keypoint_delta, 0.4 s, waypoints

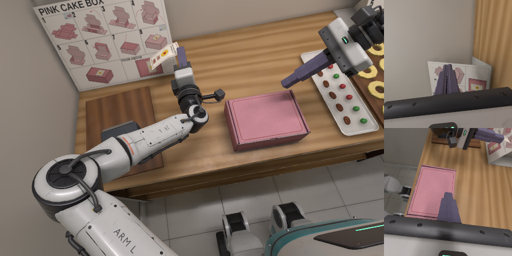R 239 461 334, -63 78 -9, -15 -1 99, 0. L -70 460 474, -16 7 98, 10 99 -5, 0. Base. Camera 627, -7 91 40, 100 8 0

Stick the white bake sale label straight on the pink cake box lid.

L549506496602497494602497495 B500500500
